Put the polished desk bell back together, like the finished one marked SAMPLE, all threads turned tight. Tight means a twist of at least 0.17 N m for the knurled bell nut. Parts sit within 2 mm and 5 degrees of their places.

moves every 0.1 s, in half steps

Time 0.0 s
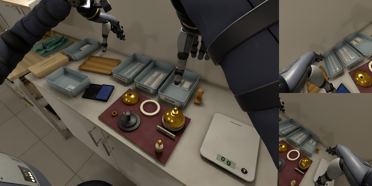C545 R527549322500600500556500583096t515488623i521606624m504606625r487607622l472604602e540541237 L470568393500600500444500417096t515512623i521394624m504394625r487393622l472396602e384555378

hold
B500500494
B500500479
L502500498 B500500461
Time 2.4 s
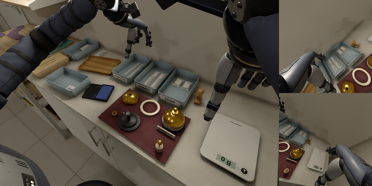C545 R538549298500600500571500571096t515488623i521606624m504606625r487607622l472604602e535541212 L496568378500600500429500429096t515512623i523395624m506394625r489457589l478454594e408555380

Lr501509469l502519458
Ll500501480
Lr500500495l501499493
L500504496500496500500r500499497l500499497
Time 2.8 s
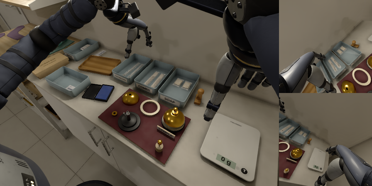C545 R538549298500600500571500571096t515488623i521606624m504606625r487607622l472604602e535541212 L496568378500600500430500429096t515512623i523394624m506394625r490460568l479461561e408555380

L505516488500482500500r500500498l501500498
L510530477500466500500r500500499
L515546465500452500500e544500480
L520564456500438500500e551482471
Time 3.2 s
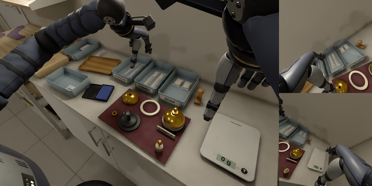C545 R538549298500600500571500571096t515488623i521606624m504606625r487607622l472604602e535541212 L499576372500600500453500412096t515512623i523394624m506394625r490460566l479461560e414556378

L525582448500428500500e560464457
L525594446500422500500e571464444
L523600450500428500500e574480441
L518598459500438500500e567496444
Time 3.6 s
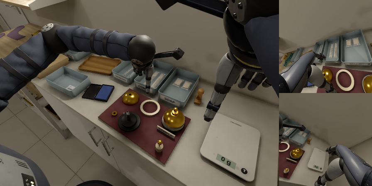C545 R539549298500600500571500571096t515488623i521606624m504606625r487607622l472604602e535541212 L504597361500600500506500400096t515512623i523394624m506394625r490460566l479461560e428550367

L513590471500452500500e555504453
L508578479500466500500e542510464
L505566486500478500500e528522478
L503556490500488500500e519530490
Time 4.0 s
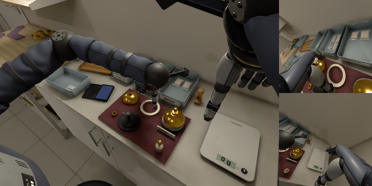C545 R538549298500600500571500571096t515488623i521606624m504606625r487607622l472604602e535541212 L506614357500600500529500404096t515512623i523394624m506394625r490460566l479461560e438552360

L502544496500494500500e508524497
L500532498
L500518498
L500508500
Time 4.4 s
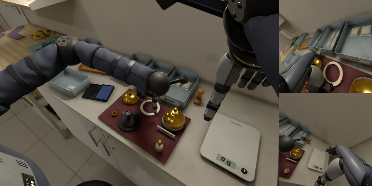C545 R538549298500600500571500571096t515488623i521606624m504606625r487607622l472604602e535541212 L506620357500600500531500405096t515512623i523394624m506394625r490460566l479461560e440556359

L500502500
L500502500
hold
hold
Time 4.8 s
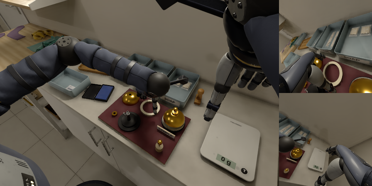C545 R538549298500600500571500571096t515488623i521606624m504606625r487607622l472604602e535541212 L506620357500600500531500405096t515512623i523394624m506394625r490460566l479461560e440557359

L500508500
L500518500
L500524500
L500526500
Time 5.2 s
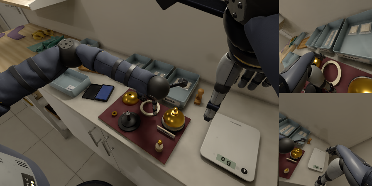C545 R538549298500600500571500571096t515488623i521606624m504606625r487607622l472604602e535541212 L506624357500600500531500405096t515512623i523394624m506394625r490460566l479461560e440559359

L498528500
L498526500
L500518500
L500512500
